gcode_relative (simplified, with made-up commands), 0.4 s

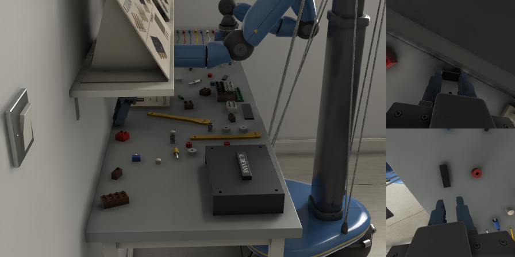R 278 -241 840, 0 0 -100, 96 -29 0, 22. L 680 223 797, 33 10 -94, 28 -96 0, 31. Base. Camera 501 1831 1505, -4 -91 -42, -100 4 -1

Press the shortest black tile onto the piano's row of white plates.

T2 G91 G1 X-10.8 Y0.7 Z2.8 A0.0 B0.0 C0.0 S25.1
